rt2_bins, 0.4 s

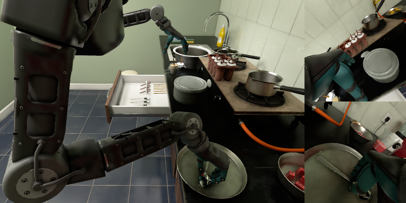R 381 -195 164, 1 0 -100, 96 -28 1, 22, tips 15 17 124, 21 56 126, 4 51 125, -13 51 122. L 302 423 377, 0 0 -100, -100 0 0, 96, tips 15 12 123, 21 -106 124, 4 -106 125, -13 -107 122. Base. Camera 185 -574 682, -1 84 -54, 100 1 1

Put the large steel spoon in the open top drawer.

0 128 128 128 128 128 128 251 129 142 126 127 124 126 128 125 127 128 128 128 128 128 128 128 128 128 0 128 128 128 128 128 128 128 128 128 128 128 128 128 128 128
